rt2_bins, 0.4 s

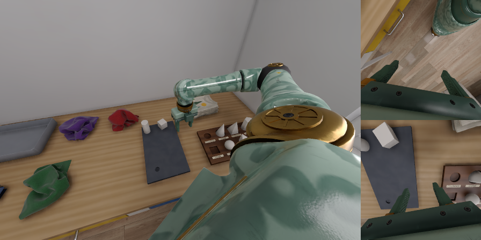R 374 -380 131, -1 1 -100, -38 -92 0, 60. L 296 379 194, -1 0 -100, -100 3 1, 110. Base. Head -49 46. Camera 118 -61 598, 46 -52 -72, -75 -66 0

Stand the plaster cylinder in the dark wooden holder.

0 186 154 129 127 126 141 117 128 128 128 128 128 128 0 128 128 128 128 128
